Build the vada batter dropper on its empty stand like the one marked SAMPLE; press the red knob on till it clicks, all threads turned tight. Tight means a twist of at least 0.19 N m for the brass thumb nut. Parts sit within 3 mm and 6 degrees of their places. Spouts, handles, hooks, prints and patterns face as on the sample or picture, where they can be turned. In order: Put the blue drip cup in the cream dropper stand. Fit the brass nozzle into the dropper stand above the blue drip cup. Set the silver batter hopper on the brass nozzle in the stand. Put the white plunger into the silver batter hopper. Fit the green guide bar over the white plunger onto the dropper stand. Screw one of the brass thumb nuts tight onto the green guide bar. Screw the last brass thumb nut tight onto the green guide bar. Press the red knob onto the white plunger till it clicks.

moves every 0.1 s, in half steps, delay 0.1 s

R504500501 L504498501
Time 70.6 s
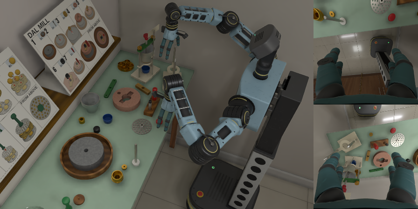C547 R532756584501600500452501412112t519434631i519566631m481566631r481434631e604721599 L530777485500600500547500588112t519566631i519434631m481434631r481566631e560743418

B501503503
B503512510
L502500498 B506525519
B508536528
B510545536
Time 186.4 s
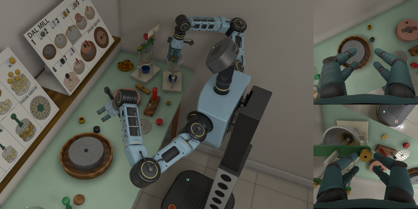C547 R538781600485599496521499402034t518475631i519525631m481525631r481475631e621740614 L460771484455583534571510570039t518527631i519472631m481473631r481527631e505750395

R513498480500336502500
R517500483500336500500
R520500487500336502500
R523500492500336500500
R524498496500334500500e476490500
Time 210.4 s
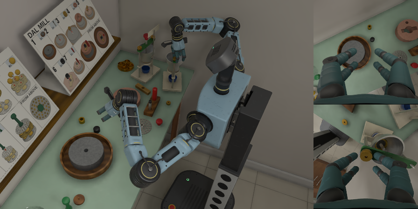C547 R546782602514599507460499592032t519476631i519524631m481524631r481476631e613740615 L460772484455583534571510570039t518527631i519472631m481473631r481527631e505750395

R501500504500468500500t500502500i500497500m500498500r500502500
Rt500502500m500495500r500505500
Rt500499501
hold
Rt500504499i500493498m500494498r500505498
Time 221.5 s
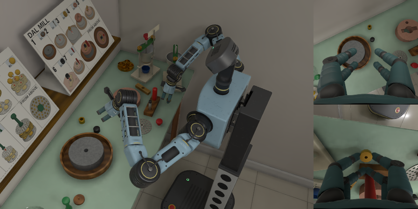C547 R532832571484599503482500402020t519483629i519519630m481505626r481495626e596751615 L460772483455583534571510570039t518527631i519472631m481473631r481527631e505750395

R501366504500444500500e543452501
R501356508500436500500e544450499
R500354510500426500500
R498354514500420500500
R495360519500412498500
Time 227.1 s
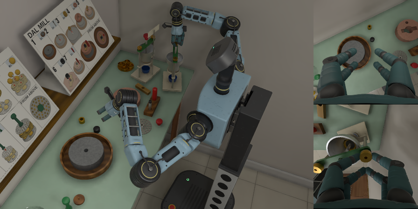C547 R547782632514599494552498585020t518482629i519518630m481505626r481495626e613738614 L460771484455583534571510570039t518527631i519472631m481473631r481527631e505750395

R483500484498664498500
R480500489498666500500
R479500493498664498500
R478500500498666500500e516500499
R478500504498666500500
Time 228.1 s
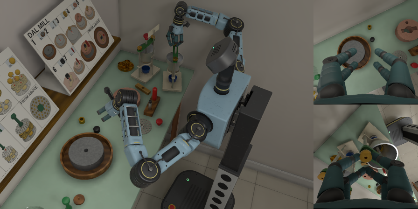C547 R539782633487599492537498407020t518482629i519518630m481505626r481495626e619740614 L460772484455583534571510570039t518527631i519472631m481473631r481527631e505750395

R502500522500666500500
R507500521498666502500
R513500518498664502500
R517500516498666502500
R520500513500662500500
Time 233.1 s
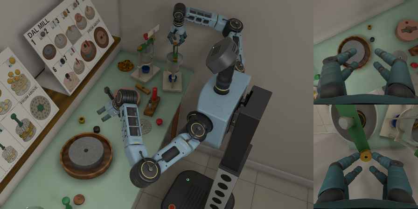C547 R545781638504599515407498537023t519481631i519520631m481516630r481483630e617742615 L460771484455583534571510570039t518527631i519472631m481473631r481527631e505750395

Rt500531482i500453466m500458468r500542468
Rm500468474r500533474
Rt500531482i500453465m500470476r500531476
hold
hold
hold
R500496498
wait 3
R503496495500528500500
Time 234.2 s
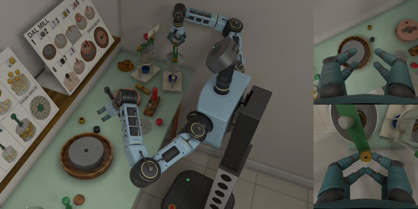C547 R545782638504599515407498537020t519483629i519518630m481505625r481495625e617742615 L460771484455583534571510570039t518527631i519472631m481473631r481527631e505750395

R507496493500558500500
R510496488500596500500
R512496484500626500500e482488499
R511496480500644500500e479484497
R509496478500652500500
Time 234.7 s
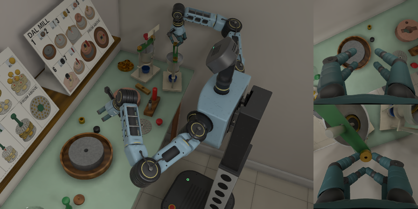C547 R547782637510599511436498577020t519483629i519518630m481505625r481495625e615741615 L460771484455583534571510570039t518527631i519472631m481473631r481527631e505750395

R504496477500656500500
R500496476500658500500
R496496476500658500500
R492496477500658500500
R487496480498658500500e498494498
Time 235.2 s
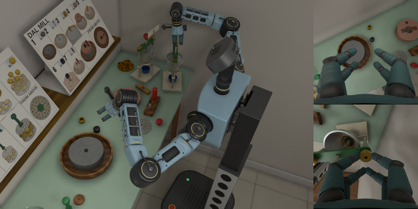C547 R548782633515599497534497594020t519483629i519518631m481505625r481495625e612740615 L460771484455583534571510570039t518527631i519472631m481473631r481527631e505750395

R483496484498658500500
R482496487498658500500
R480496491500656500500
R479496495500656500500
R480496501500656502500e518498499
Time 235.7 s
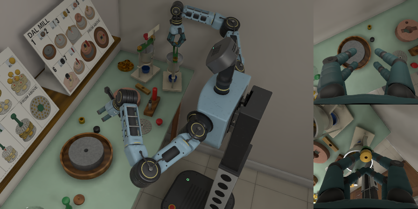C547 R544782630505599485599497517020t519483629i519518631m481505625r481495625e613740615 L460771484455583534571510570039t518527631i519472631m481473631r481527631e505750395

R481496505500656502500
R483496509500656502500
R486496512500656502500
R488496516500656500500
R493496517500658500500
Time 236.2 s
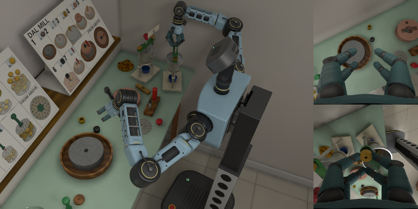C547 R540782631491599488572498430020t519483629i519519631m481505625r481495625e617740615 L460771484455583534571510570039t518527631i519472631m481473631r481527631e505750395

R497496519498658500500e516498497
R501496518500656502500e514498498
R507496519500656502500e510492496
R511496516500656500500
R514496514500656500500
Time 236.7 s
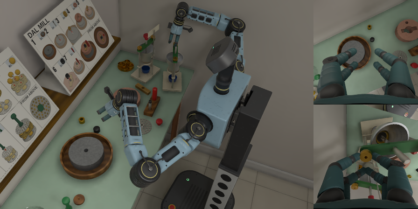C547 R539782636485599503465498406020t519483629i519518631m481505625r481495625e621741614 L460772484455583534571510570039t518527631i519472631m481473631r481527631e505750395

R518496511500656500500
R519496507500650500500
R517496503500620500500
R512496500500584500500
R508496499500556500500
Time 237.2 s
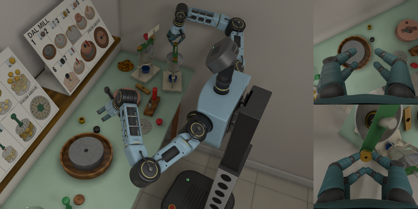C547 R543782639494599514403498474020t519483629i519518631m481505625r481495625e620740614 L460771484455583534571510570039t518527631i519472631m481473631r481527631e505750395

R503496495500540500500e491478495
R501498494500532500500t500528486i500456470m500472479r500528479e491438481
R503496495500526500500t500514495i500477490m500486492r500514492e494428477
R506494497t500501500i500501500m500501500r500499500
R504494497t500498500i500503500m500502500r500498500
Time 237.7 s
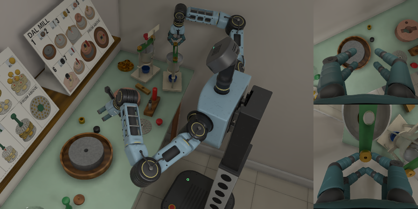C547 R543782639498599515400498500021t519481630i519518631m481505626r481495626e619731611 L460771484455583533571510570039t518527631i519472631m481473631r481527631e505750395

Rt500496500i500505500m500504500r500496500
Ri500504500m500504500r500496500
Rt500498499m500503500r500497500
hold
Rt500500501i500501500m500509503r500491503
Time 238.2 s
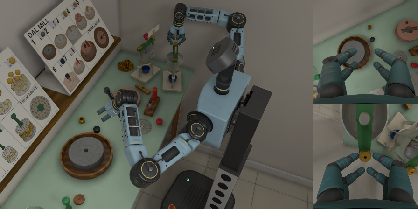C547 R543781638498599515400498502031t519477630i519524631m481510626r481490626e619730611 L460772484455583534571510570039t518527631i519472631m481473631r481527631e505750395

Rt500499501i500501500m500512504r500489504
R500498498500480500500t500499501i500501500m500512504r500488504e501516506
R496498499500450500500i500501500m500509502r500491502e506532511
R491498495500410500500t500499500m500505501r500494501e507556519
R487498494500378500500m500503501r500497501e507556517
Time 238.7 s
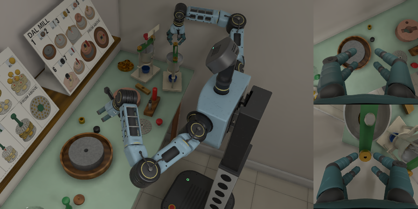C547 R542781638495599514402498481033t519476631i519525631m481523630r481477630e619734612 L460771484455583534571510570039t518527631i519472631m481473631r481527631e505750395

R487498492500356500500m500502501r500498501e506546513
R486496488500344502500e503528508
R489496484500338502500e503514504
R493498479502336502500e496506503
R496498478502336502500e492502501
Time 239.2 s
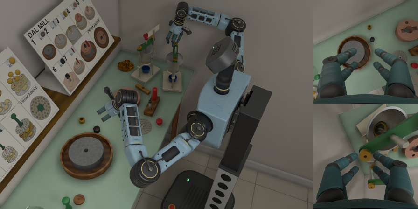C547 R540781636485599503464498407033t519475631i519525631m481525631r481475631e620740614 L460771484455583534571510570039t518527631i519472631m481473631r481527631e505749395

R500500478502336502500e486500502
R504498477500336502500e482496501
R511500478500334500500
R515500479500334500500
R519500483500334500500
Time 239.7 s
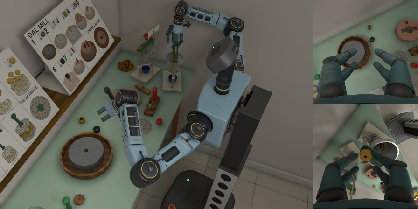C547 R540781631491599488567498426033t519475631i519525631m481525631r481475631e617740614 L460772484455583534571510570039t518527631i519472631m481473631r481527631e505750395

R522500486500336500500
R523500492500336500500e474490500
R524498496500336500500e477486498
R525500502500336500500e482490499
R521498507500336500500e486492498
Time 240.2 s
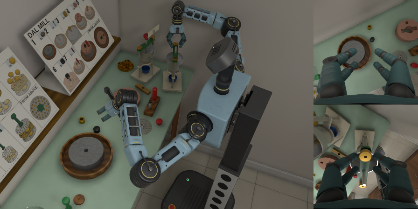C547 R545781630506599486596497526033t519475631i519525631m481525631r481475631e613739614 L460772484455583534571510570039t518527631i519472631m481473631r481527631e505750395

R520500511500336500500e490496500
R517500516500334500500e494498499
R513500518500334500500e498500500
R509498519500336500500e504500499
R505500519500336500500
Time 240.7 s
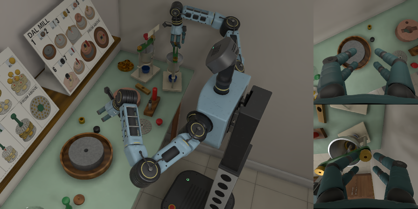C547 R548781633515599499520498598033t519475631i519525631m481525631r481475631e613739614 L460771484455583534571510570039t518527631i519472631m481473631r481527631e505750395

R499500520502336500500
R495502519502336500500
R493500517502352500500
R492500513502374500500t500501500i500498500m500498500r500502500
R495500507500410500500t500511500i500489500m500489500r500512500
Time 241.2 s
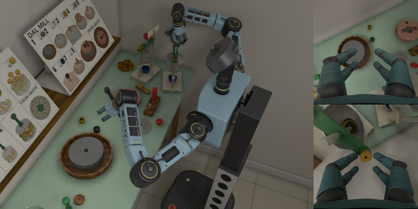C547 R547782638508599513426498567033t519475631i519525631m481525631r481475631e616741615 L460771484455583534571510570039t518527631i519472631m481473631r481527631e505750395

R496500503500448500500t500505499i500491498m500490498r500510498
Rt500500501i500499500m500499500r500501500
Rt500498500i500501500m500495500r500504500
Rt500514496i500479493m500482493r500519493
Rt500527488i500461479m500463479r500537479
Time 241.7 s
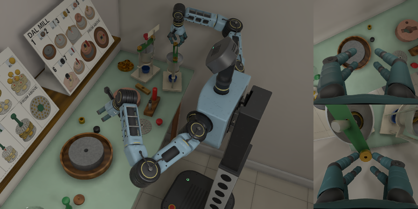C547 R546782638505599514413498549026t519479631i519521631m481517631r481483631e617742615 L460772484455583534571510570039t518527631i519472631m481473631r481527631e505750395

Rt500534480i500453465m500458466r500542466
Rt500532481m500468473r500532473
Rt500532481i500453464m500468473r500532473
R504498497500520500500
R507498495500550500500e491486497
